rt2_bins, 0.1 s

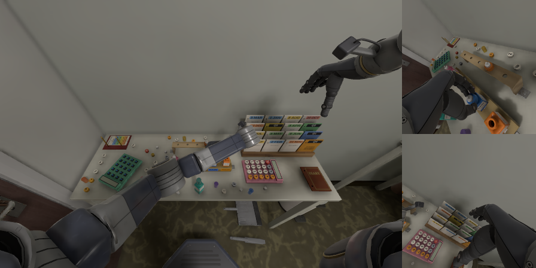R 483 -343 435, 0 0 -100, 100 0 0, 96, tips 15 -12 123, 21 106 124, 4 106 125, -13 107 122, -28 104 102. L 501 -64 99, 0 0 -100, -34 -94 0, 20, tips 15 -28 125, 24 -63 125, 6 -63 126, -9 -40 63, -21 -39 57. Base. Head 0 48. Camera 112 -3 695, 67 0 -74, 0 -100 0

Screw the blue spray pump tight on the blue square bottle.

0 128 128 128 128 128 128 0 128 128 128 128 128 128 128 128 128 128 128 128 128 128 128 128 128 128 128 128 87 242 128 128 128 128 128 128 128 128 128 128 128 128 128 128 128 128 128 128 128 128
